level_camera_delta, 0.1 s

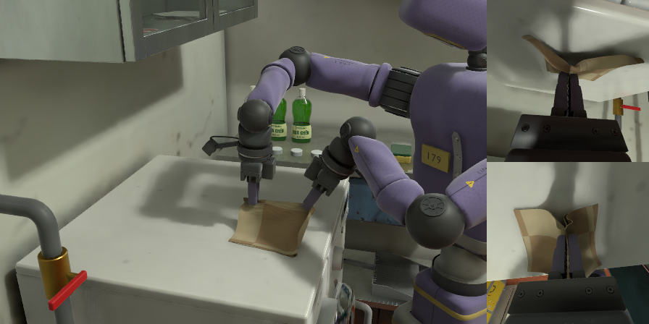R 12 442 923, -3 100 8, 26 -7 96, 3. L 122 441 892, -45 87 22, -29 9 -95, 2. Camera 1358, -1 37 93, 100 2 0

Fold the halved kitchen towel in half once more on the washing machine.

R506481542507498500502 L506482542506501500501
